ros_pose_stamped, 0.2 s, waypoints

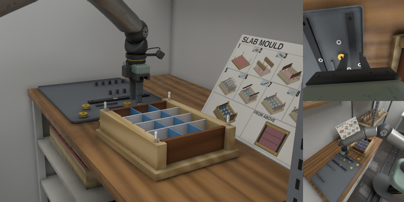R 669 214 47, 0 0 -100, 0 -100 0, 34. Base. Camera 128 -878 400, 46 84 -29, 88 -48 2
pose: {position: {x: 0.6692, y: 0.2144, z: 0.0467}, orientation: {x: -1.000, y: -0.001, z: 0.001, w: 0.001}}
gripper: {position: 0.0340}
base: {forward: 0.0000, left: 0.0000, turn_left: 0.000}

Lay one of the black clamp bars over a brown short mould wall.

pose: {position: {x: 0.6692, y: 0.2144, z: 0.0367}, orientation: {x: -1.000, y: -0.001, z: 0.001, w: 0.001}}
base: {forward: 0.0000, left: 0.0001, turn_left: 0.000}
